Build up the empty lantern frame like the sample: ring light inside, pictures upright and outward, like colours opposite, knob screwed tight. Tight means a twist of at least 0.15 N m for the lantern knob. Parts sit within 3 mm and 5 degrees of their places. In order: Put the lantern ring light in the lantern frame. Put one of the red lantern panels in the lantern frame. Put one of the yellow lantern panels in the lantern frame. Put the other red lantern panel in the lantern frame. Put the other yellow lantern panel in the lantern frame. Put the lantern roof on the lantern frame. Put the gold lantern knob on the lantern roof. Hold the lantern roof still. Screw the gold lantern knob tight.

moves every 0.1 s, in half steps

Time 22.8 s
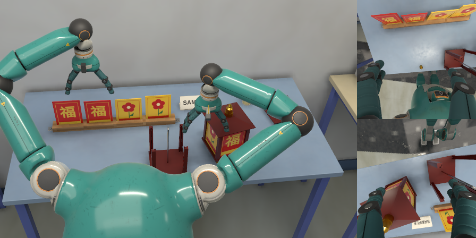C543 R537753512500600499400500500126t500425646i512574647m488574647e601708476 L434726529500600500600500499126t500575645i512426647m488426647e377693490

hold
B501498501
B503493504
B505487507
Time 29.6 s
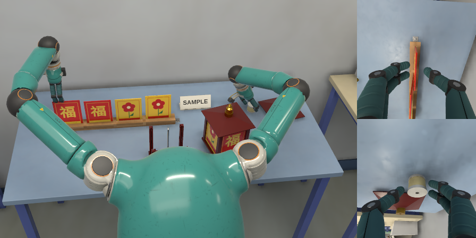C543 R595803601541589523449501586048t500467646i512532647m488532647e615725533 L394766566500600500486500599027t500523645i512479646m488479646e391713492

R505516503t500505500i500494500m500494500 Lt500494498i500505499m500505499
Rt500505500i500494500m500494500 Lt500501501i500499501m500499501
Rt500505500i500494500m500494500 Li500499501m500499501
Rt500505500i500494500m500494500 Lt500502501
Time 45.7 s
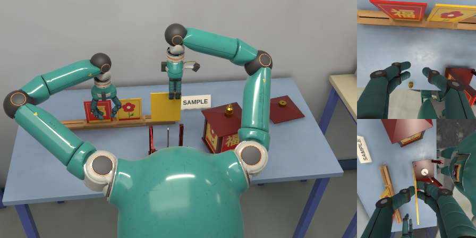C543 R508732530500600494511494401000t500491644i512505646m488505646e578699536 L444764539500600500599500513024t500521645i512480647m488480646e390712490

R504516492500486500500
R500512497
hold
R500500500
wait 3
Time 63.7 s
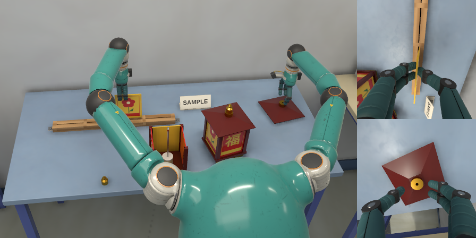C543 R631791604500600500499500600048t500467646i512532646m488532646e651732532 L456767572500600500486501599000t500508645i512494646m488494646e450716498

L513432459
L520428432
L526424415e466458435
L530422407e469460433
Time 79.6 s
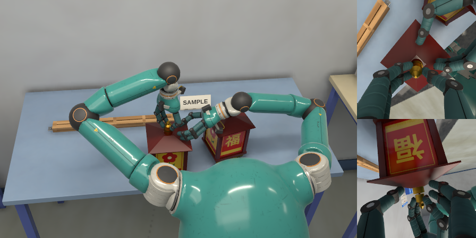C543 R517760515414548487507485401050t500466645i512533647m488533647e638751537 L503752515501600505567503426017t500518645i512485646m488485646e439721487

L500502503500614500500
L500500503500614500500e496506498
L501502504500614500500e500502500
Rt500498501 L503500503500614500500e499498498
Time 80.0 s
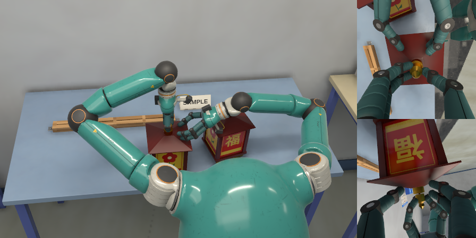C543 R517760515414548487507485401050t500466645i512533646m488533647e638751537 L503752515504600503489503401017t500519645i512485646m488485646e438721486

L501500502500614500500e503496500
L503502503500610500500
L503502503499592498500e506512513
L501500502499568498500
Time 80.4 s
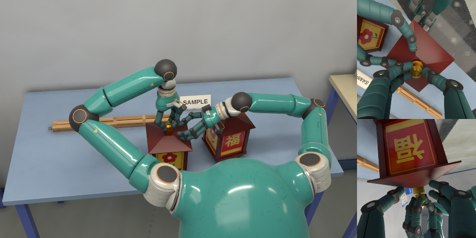C543 R517760515414549487506485401050t500466646i512533647m488533647e638751537 L503752515504600499426502433017t500519645i512485646m488485646e438723488

L503500500500538500500
hold
L503500500500502500500
hold
L503500500500498500500t500489496i500510496m500506498
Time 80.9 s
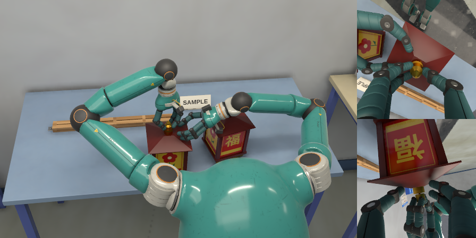C543 R517760515414548487506485401050t500466646i512533647m488533647e638751537 L503752515504600498419502442017t500519645i512485646m488485646e439724489

L503500500501494504500t500496499i500503499m500502499
L502498499503484507500t500501500i500499500m500499500
L502498499503464507500t500502500i500498500m500498500
Rt500497501 L502500499501440504500t500503500i500496500m500497500e499482493
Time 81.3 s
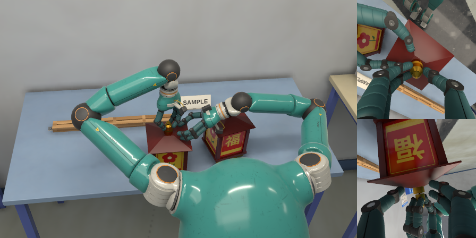C543 R517760515413548487506485401050t500466646i512533647m488533647e638751537 L503751515500600500427500432020t500521646i512484646m488483647e440722489

L500500500500414500500t500503500i500496500m500497500
L500500500500394500500m500497500
Rt500497500i500498500 L500502500500386500500t500500499e500478487
L500500503500384500500
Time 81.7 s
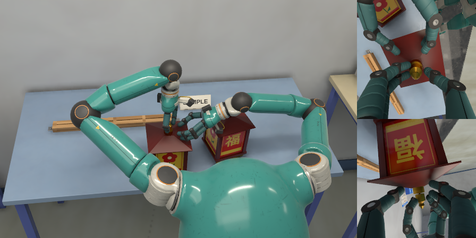C543 R517760515413548487506485401050t500466646i512533647m488533647e638751537 L504752515499600500490500400027t500524646i512480646m488480647e440718487

L500500503502384499500t500499500
L501500502502384499500i500498500m500498500e498484488
L501500502500382500500t500501500
L500500503500382500500i500498500e500480487
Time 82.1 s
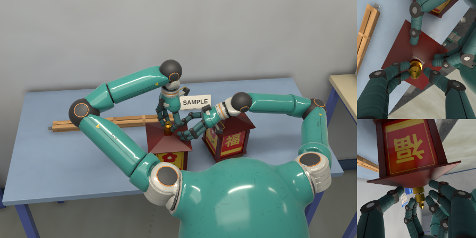C543 R517760515413548487507485401050t500466645i512533646m488533647e638751537 L504751515499600500570501428027t500523645i512479646m488479647e440714485

L500502503502384499500
L498500501502384499500
L500500503499384498500
Ri500499501 L498500504499384498500e501484489
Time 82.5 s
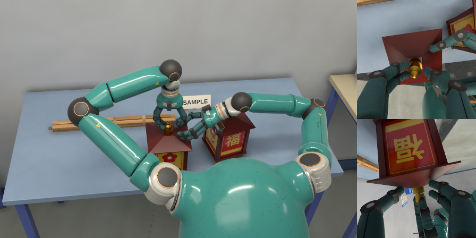C543 R517760515413548487507485401050t500466645i512533646m488533647e638751537 L504751515500600500600500506029t500524645i512478646m488478647e440711483

L497502503500384500500
L498500501500382500500
L497500503500382500500e502484490
L497500503500384500500
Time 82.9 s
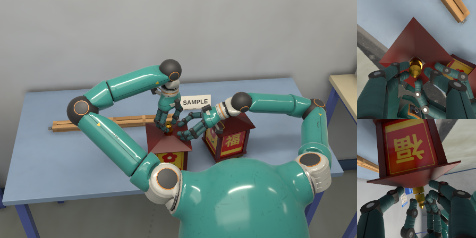C543 R517760515414548487507485401050t500466645i512533647m488533647e638751537 L504751515500600500560500580029t500524645i512478646m488478647e440708481

L497502503500384500500
Rt500498501 L497502503500384500500e502486490
L497500503500384500500
L497500500500384500500
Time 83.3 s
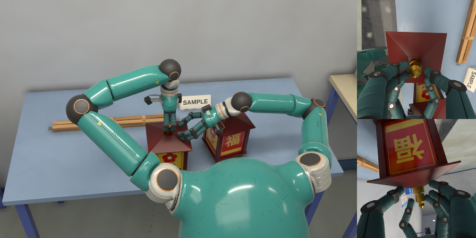C543 R517760515414548487507485401050t500466646i512533647m488533647e638751537 L504751516500600500479500598029t500524645i512478646m488478647e440705478

Ri500499500 L497502500500382500500
L497500500500382500500e503484487
L497500500500384500500
L500500500500388500500
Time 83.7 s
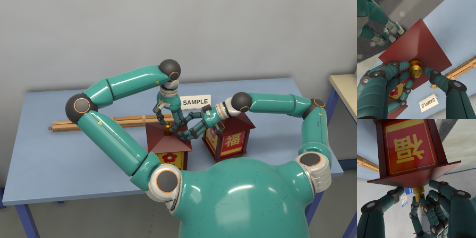C543 R517760515413548487507485401050t500466646i512533647m488533647e638751537 L503751515499600500412499547029t500524645i512478646m488478647e441702476

L498502501500406500500
L498500501500430500500
L498500501500462500500
hold
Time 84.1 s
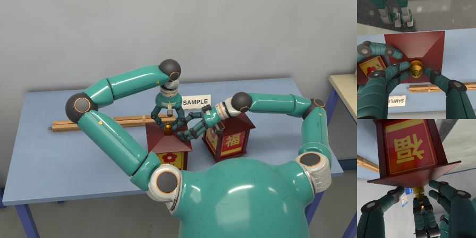C543 R517760515413548487506485401050t500466646i512533647m488533647e638751537 L503751515499600500400499496029t500524645i512478646m488478647e441701476

hold
hold
Ri500499500
hold
L498502501
Rt500497500
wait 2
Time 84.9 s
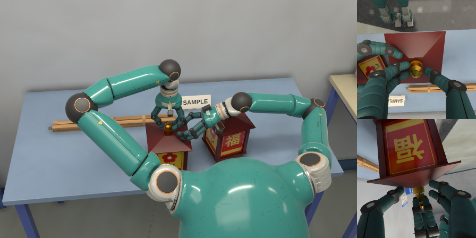C543 R517760515413548487507485401050t500466645i512533646m488533647e638751537 L503752515499600500400499496029t500524645i512478646m488478647e441701476

L498500501500504500500t500496501i500504501m500505500
L498500501500514500500i500504501e499496496
L497500503500534500500t500496500i500505500m500505500
L500500503499554498500t500494500i500506500m500506500
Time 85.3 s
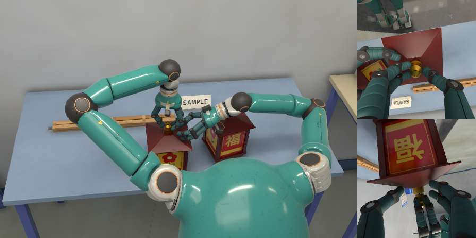C543 R517760515413548487507485401050t500466645i512533646m488533647e638751537 L503751515499600500401499514021t500520646i512481647m488482647e441701476

L500502503499580498500t500494500i500502500m500506500
L500502503500604500500t500499500m500501500e497510505
L498502501500614500500t500494497i500507497m500504498
L500502503500614500500t500489495i500512495m500508496
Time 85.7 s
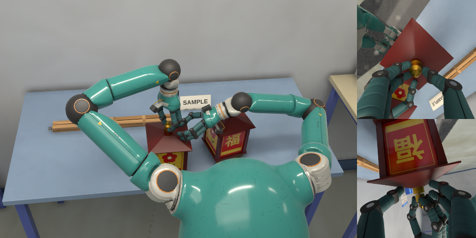C543 R517760515413548487507485401050t500466645i512533646m488533647e638751537 L503752515500600500437500578018t500518646i512482647m488484647e441704477

Rt500498501 L500502503500614500500t500485493i500515494m500512495e499510508
L500500503500616500500m500511496
L501500502500616500500
L501500502500616500500
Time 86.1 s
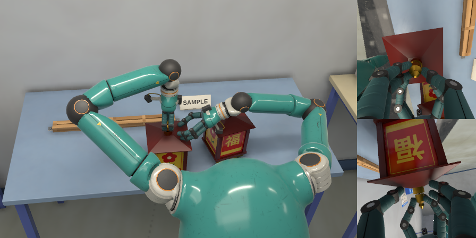C543 R517760515413548487507485401050t500466646i512533646m488533647e638751537 L504752515500600500517500599016t500517645i512482647m488485646e440706479

L500500500502616499500t500487495e498508504
L500500503502616499500
L500500503500614500500
L500500503500614500500
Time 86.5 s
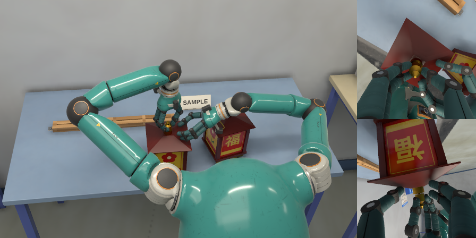C543 R517760515413548487506486401050t500466646i512533647m488533647e638751537 L504752515499600500585501552016t500517645i512482647m488485646e440709481

L501500502500616500500e498510507
L501500502500616500500
L501500502500616500500
L501500502499616498500e499514508
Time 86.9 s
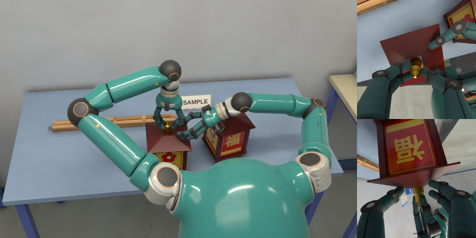C543 R517760515413549487506486401050t500465646i512533647m488533647e638751537 L503752515499600500595501470016t500517645i512482647m488485646e440712483

L501500502499616498500
Ri500500501 L501500502500614497500
L503500503502614499500e502516512
L504500502500616500500
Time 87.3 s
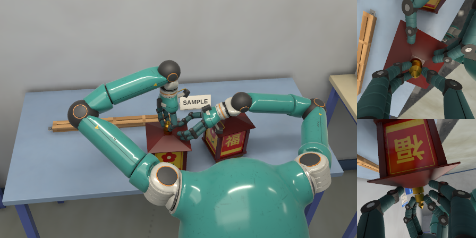C543 R517760515414549487506486401050t500465646i512533647m488533647e638751537 L503752515499600501540501409016t500517645i512483647m488485646e439716485

Rt500499500 L504500502500616500500e502514512
Ri500501500 L501500502499616498500
L501500502499616498500
L501500502500612500500e503518513
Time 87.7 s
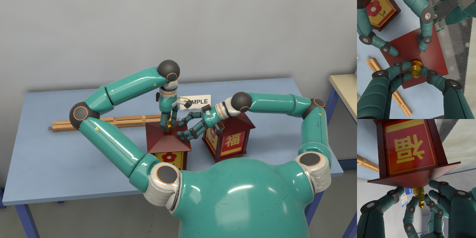C543 R517760516414549487507485401050t500466645i512533647m488533647e638751537 L503752515500600500458500409016t500517645i512483647m488486646e439720487

L503500500500594500500
Rt500498501 L503500500500570500500
L503500500500538500500
Ri500499500 L504500499500514500500
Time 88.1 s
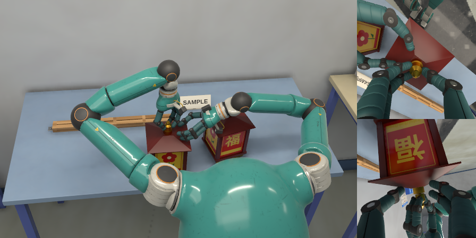C543 R516760516414549487507485401050t500466645i512534647m488533647e638751537 L502752515499600501424500435016t500518645i512483647m488486646e439722489

L504500499
hold
Lt500489496i500509497m500507498
L500500500499494498500t500496499i500503499m500502499
Rt500497501 L500500500499484498500t500501500i500499500m500499500e498494494
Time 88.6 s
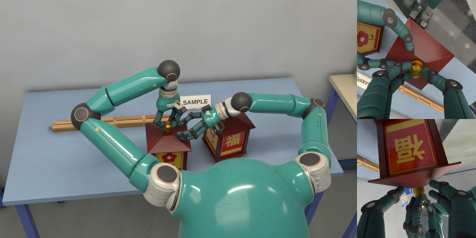C543 R517760515413548487506486401050t500466646i512534647m488533647e638751537 L502752515499600500425500434017t500518645i512483647m488486646e439722489

L500500500500464500500t500502500i500498500m500498500
L500500500500442500500t500503500i500497500m500497500
Ri500498500 L500500500500416500500t500504500i500496500m500496500e500482490
Rt500497500 L501500502500396500500
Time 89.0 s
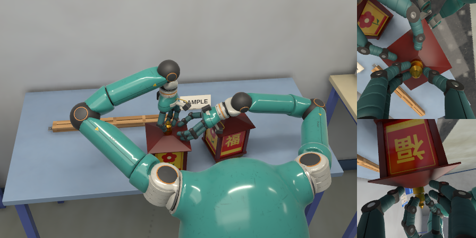C543 R517760515413548487507486401050t500466646i512533646m488533647e638751537 L503752515499600500457500410024t500522646i512480647m488482647e439720487

L501500502500388500500t500502500m500496500
L501502502500386500500m500497500e497482487
L500500500500386500500
L500500500500386500500
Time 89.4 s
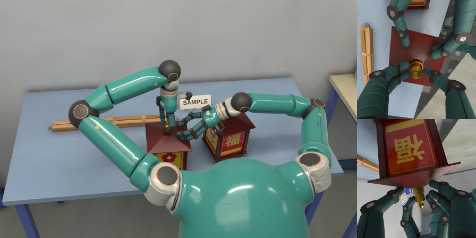C543 R517760515413548487507486401050t500466645i512533646m488533647e638751537 L503752515499600500539501408029t500524646i512478647m488478647e439716485

L500500503502386499500m500499500e500486490
L500502503502386499500
L501500502500386500500e500484490
L500500503499386498500
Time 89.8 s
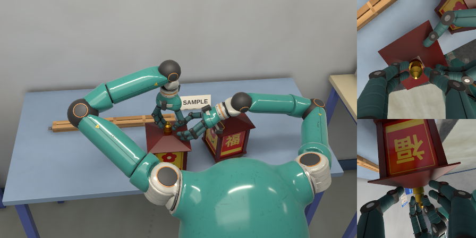C543 R517760515413548487507486401051t500465645i512533646m488533647e638751537 L503752515499600500595501468029t500524646i512478647m488478647e439713483

L500500503500386500500e501482489
L500502503500386500500
Rt500498501i500499501 L500500503500386500500
L497500503500384500500
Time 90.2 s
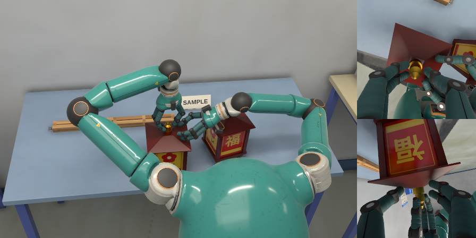C543 R517760515413548487507485401050t500466645i512533646m488533647e638751537 L503752516500600500587500549029t500524646i512478647m488478647e440710482

L497500503500384500500e500484487
L497502503500386500500
Ri500499500 L498500501500386500500
L498500501500386500500
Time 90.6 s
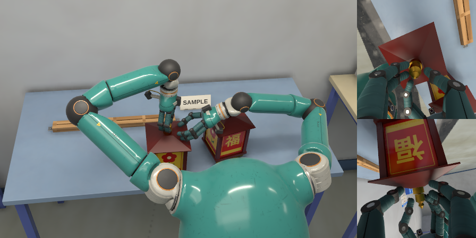C543 R517760515414548487507485401050t500466646i512533647m488533647e638751537 L503752516500600500520500598029t500524646i512478647m488478647e440707480

L496500501500386500500e500486487
L496500501500386500500
Rt500498500 L497500500500386500500
L498502501500386500500e502486490
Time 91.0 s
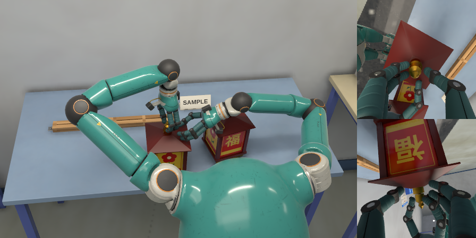C543 R517760515414549487507485401050t500466646i512533647m488533647e638751537 L503752516500600500440500580029t500524646i512478647m488478647e440705477

Rt500499500 L498502501500386500500
L499500498500390500500
L499500498500408500500
L498500501500430500500
